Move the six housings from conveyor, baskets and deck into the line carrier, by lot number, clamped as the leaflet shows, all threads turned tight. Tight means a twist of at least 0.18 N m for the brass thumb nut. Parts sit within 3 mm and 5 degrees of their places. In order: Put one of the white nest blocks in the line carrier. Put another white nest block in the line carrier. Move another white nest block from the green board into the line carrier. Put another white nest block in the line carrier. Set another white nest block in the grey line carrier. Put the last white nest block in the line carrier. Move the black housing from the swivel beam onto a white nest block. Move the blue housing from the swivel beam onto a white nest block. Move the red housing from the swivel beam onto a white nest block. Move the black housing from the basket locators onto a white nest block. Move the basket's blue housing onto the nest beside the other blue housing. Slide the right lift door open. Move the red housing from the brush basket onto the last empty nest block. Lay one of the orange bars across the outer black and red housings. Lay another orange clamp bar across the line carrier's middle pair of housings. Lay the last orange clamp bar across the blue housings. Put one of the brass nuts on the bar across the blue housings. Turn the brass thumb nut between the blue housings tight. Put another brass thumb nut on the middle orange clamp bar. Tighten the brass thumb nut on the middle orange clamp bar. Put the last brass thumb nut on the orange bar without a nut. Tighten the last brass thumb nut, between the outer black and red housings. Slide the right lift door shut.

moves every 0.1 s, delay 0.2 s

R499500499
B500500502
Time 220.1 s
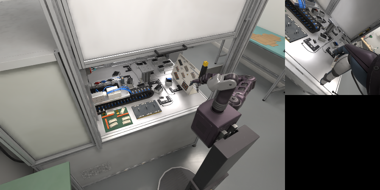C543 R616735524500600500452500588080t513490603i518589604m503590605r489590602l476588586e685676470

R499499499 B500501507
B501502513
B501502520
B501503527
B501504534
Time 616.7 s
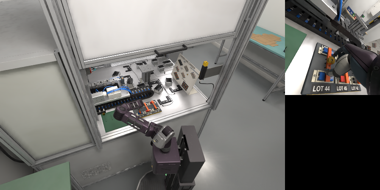C543 R492795515500600500501500600025t512515604i512569605m506536562r492534556l482533550e461724441

R501499486i500495500
R497500486i501494500
R491500488i502492500
R486500492i502491500
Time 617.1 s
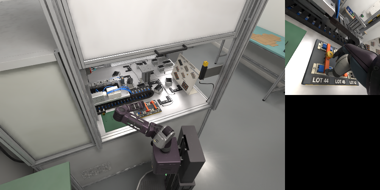C543 R495795509500600500502500600026t512515604i511570605m506536562r492534556l482533550e460724438

R482500498i502493500
R483500504i502498500
R489500509i501501500
R495499511i500503500
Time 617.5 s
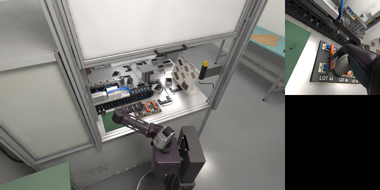C543 R489795508500600500501500600021t512515604i513560605m506536562r492534556l482533550e459723434

R501499512i499503500
R505499511i499504501
R510499510i499506501
R514500508i498507501e505499514
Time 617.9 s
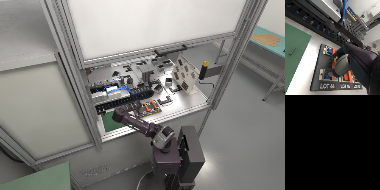C543 R487795513500600500501500600020t512515604i514559605m506536562r492534556l482533550e460723437

R515500506i498507500e505499513
R512498505i498503500e504499510
R503492505i499499500
R496488505i500498500
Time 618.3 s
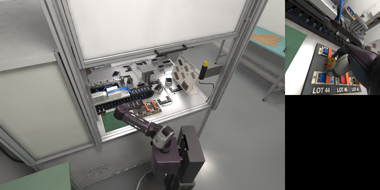C543 R492795516500600500501500600024t512515604i512567606m506536562r492534556l482533550e462723442

R496490503i501497500
hold
hold
hold
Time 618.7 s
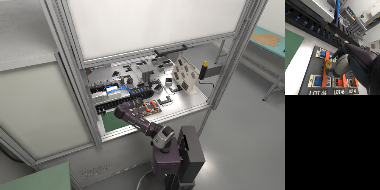C543 R491792518500600500501500600023t512515604i513565606m506536562r492534556l482533550e463720442

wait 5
Rt500497501i500504500m499500504
Rt500489502i502513501m499503520
Rt500481501i504520500m499522537
Rt501479498i505520498m500543538
Rt501485497i506513497m500550523
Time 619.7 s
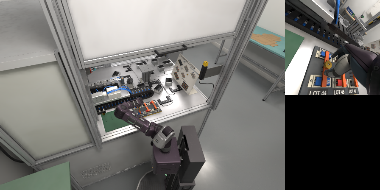C543 R491792518500600500501500600040t512505606i514577607m504539582r492534556l482533550e462720442

Rm502532506
Ri502503499m501517499
hold
hold
